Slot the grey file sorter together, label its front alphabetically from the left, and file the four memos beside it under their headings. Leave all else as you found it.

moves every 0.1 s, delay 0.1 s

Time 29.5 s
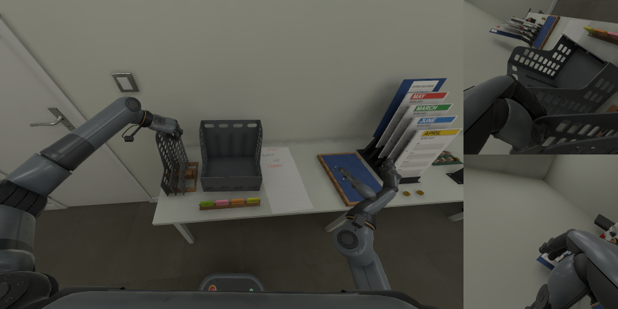C548 R600590317497484599595470498096t517487622i529606623m506607625r482607621e570608185 L436616380504592538400507494000t516461622i524447624m506447624r487460564e390572277 E501548

L500478500r500500497
L500473500r500500497
L500470499
L503463493r500499497
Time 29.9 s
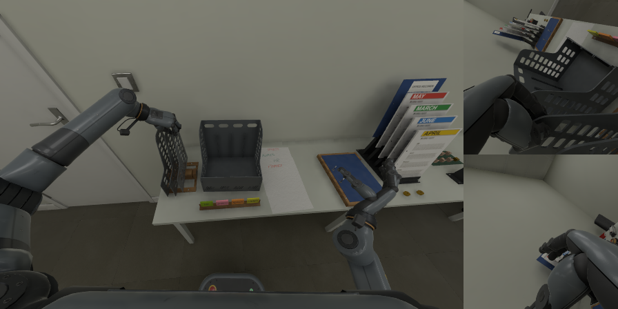C548 R600590317497484599595470498096t517487622i529606623m506607625r482607621e570608185 L436608380504592538400507494000t516460622i524447624m506447624r487460560e389569277 E501548

L507459484500501500500e490483492
L510457475500502500500e487480487
L512457469500502500500t504473487i499516493r500499499e486481483
L514459467500502500500e487479483
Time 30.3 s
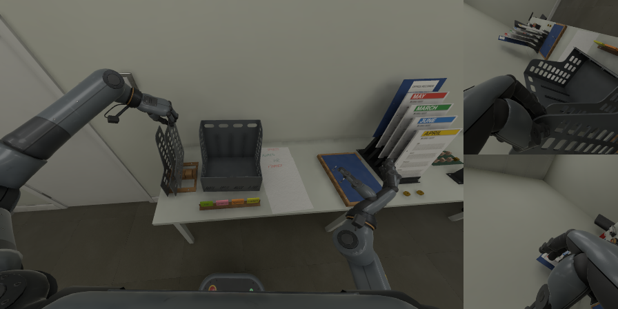C548 R600590317497484599595470498096t517487622i529606623m506607625r482607621e570608185 L438591374504592539400507496000t517460622i524447624m506447624r487459557e386562274 E501548

L515460467499502500500
L516460468499502500500
L520462470499502500500
L531468475500502499500
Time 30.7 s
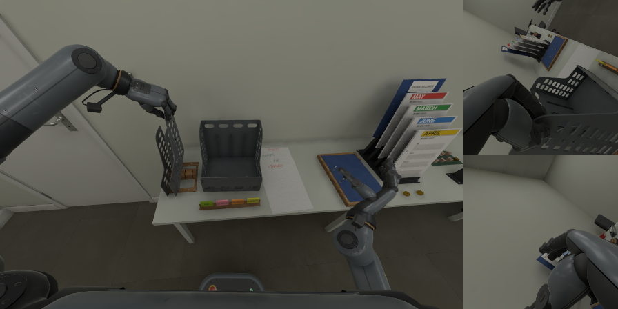C548 R600590317497484599595470498096t517487622i529606623m506607625r482607621e570608185 L445573360505592539400506498000t517460622i524447624m506447624r487458557e381554267 E501548

L542477482
L550487492499501500500
L553494501
L554499508
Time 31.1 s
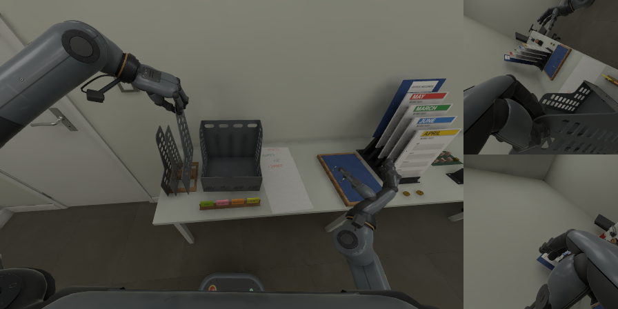C548 R600590317497484599595470498096t517487622i529606623m506607625r482607621e570608185 L461563352506592538400506500000t517460622i524447624m506447624r487458557e383551272 E501548

L553500512e526503535
L552500516501500499500e530500535
L551501518
L551502520
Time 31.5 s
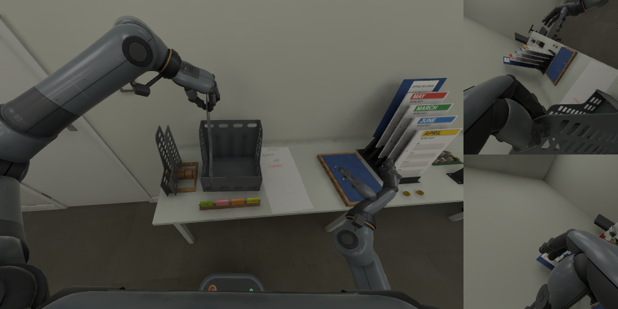C548 R600590317497484599595470498096t517487622i529606623m506607625r482607621e569608185 L484562356506592538400506500000t517460622i524447624m506447624r487458557e395552288 E501548

L551502521
L550502522
L547502524
L538501529
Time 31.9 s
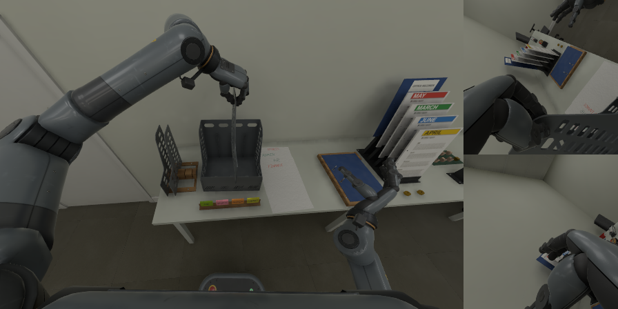C548 R600589317497484599595470498096t517487622i529606623m506607625r482607621e569608185 L506563365506592538400506500000t517460622i524447624m506447624r487458557e412551301 E501548

L527501534
L513501534
L502501529
L497501521
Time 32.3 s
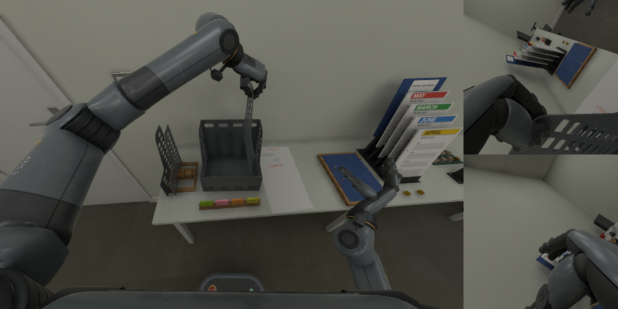C548 R600590317497484599595470498096t517487622i529606623m506607625r482607621e569608185 L519563378506592538400506500000t517460622i524447624m506447624r487458557e428549308 E501548

L497500513
hold
hold
L500500500
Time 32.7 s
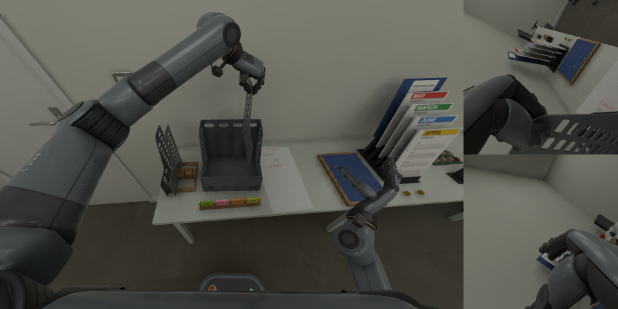C548 R600589317497484599595470498096t517487622i529606623m506607625r482607621e569608185 L518564384506592538400507500000t517460622i524447624m506447624r487458557e433548309 E501548

hold
hold
Li499517492m500513493r500499500
hold
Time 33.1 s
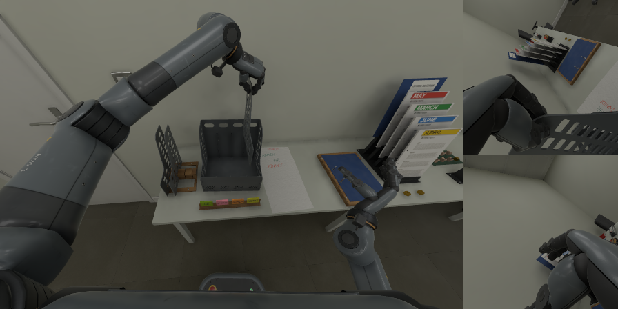C548 R600589317497484599595470498096t517487622i529606623m506607625r482607621e569608185 L518564385506592538400507500000t517460622i524447624m506447624r487458557e433548309 E501548

hold
L500500501
L499501503499502500500
L500502505499503499500
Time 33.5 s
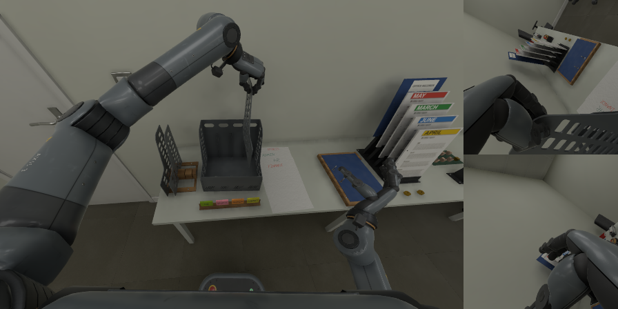C548 R600589317497484599595470498096t517487622i529606623m506607625r482607621e569608185 L518564385506592538400507500000t517460622i524447624m506447624r486457557e433548309 E501548

L500502505499502499500
L499502505499502499500
L499501505499502499500
L499502505499502499500
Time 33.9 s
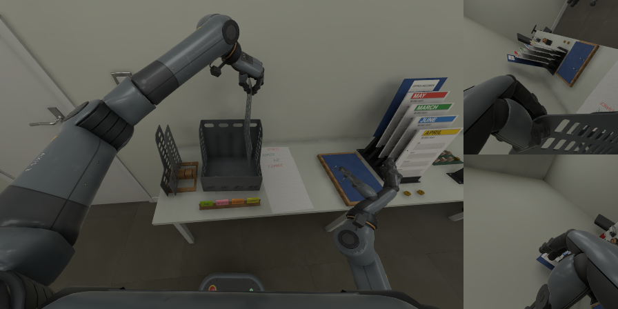C548 R600589317497484599595470498096t517487622i529606623m506607625r482607621e569608185 L518565387509593537400508504000t516460622i524447624m506447624r486457557e435549309 E501548

L500503504499502499500
L500504503500501499500
L500505501501500500500e498500500
L500506499502500500500e494500499
